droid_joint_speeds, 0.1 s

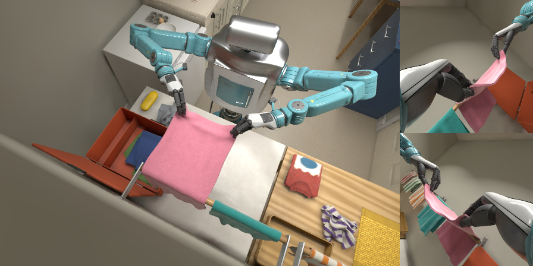R joints 126 57 -87 113 82 -28 33, 514 -103 561, 53 53 -67, 47 47 74, 0, tips 14 43 125, 19 56 126, 4 54 127. L joints 166 47 -139 114 26 0 105, 513 106 562, 53 -53 -67, -47 47 -75, 0, tips 15 -37 124, 22 -48 125, 5 -45 125. Torso joints 322. Base. Camera 863 126 1278, -38 -17 -91, -43 90 2

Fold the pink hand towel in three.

[-0.59, -0.08, 0.60, -0.10, -0.03, -0.24, -0.21, 1.00, 0.000, 0.000, 0.000, 0.000, 0.000, 0.000, 0.000, 0.000, 0.000, -0.18, -0.03, 0.06, -0.10, -0.04, 0.03, 0.00, 1.00, 0.000, 0.000, 0.000, 0.000, 0.000, 0.000, 0.000, 0.000, 0.000, 0.090, 0.000, 0.000, 0.00]
